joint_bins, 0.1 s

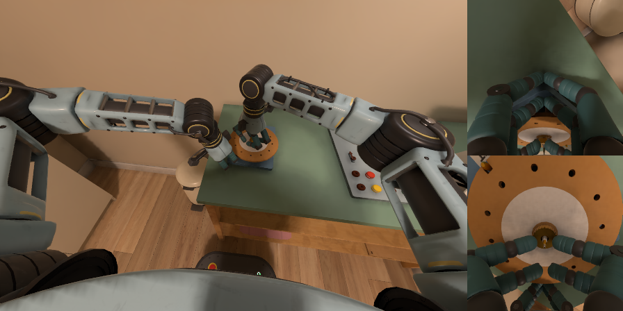R joints 88 13 -86 77 87 -93 -162, 504 -10 44, 0 -1 -100, -69 -72 0, 15, tips 19 -16 108, 19 15 108, -19 11 106, -19 -10 106. L joints 102 41 -107 120 -96 64 123, 433 66 25, 20 -21 -96, 72 69 0, 0, tips 18 5 130, 19 -8 130, -19 -8 130, -19 6 130. Torso joints 568. Base. Camera 126 8 461, 60 6 -80, 11 -99 0

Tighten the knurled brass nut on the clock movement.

128 126 128 126 128 127 139 0 128 129 128 128 128 128 128 128 128 128 128 128 128 128 128 128 128 128 128 0 128 128 128 128 128 128 128 128 128 128 128 128 128 128 128 128
